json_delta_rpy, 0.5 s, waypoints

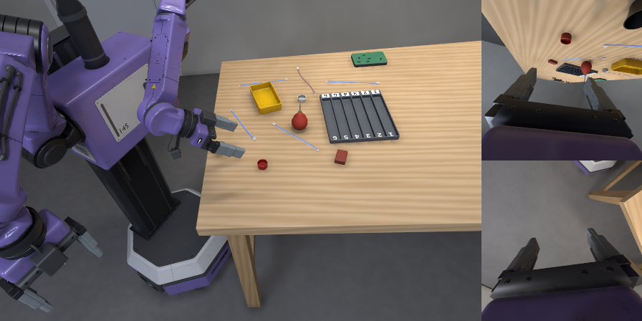R 437 -423 233, 0 0 -100, 0 100 0, 94. L 445 47 135, 58 55 -60, -69 73 0, 93. Base. Camera 842 -420 719, -43 52 -74, 84 53 -12

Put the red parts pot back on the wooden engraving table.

{"right": {"position": {"x": 0.4, "y": 0.1, "z": -0.1}}, "left": {"position": {"x": -3.2, "y": -3.1, "z": 5.9}, "rotation": {"roll": 0.3, "pitch": 0.1, "yaw": 0.2}}}
